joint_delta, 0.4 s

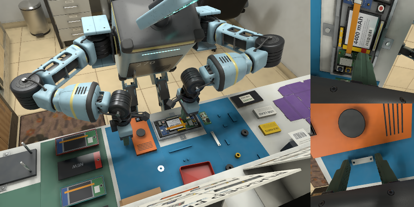R joints 123 54 -90 123 91 -91 -22, 430 -227 21, -1 0 -100, 100 3 -1, 48. L joints 137 20 -102 114 101 -78 3, 410 34 41, 0 -1 -100, -100 -3 0, 0. Torso joints 343. Base. Camera 882 -269 770, -60 22 -77, 30 95 4

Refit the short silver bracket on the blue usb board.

R493501497500492505499500 L506561502434518467371538 B500500500
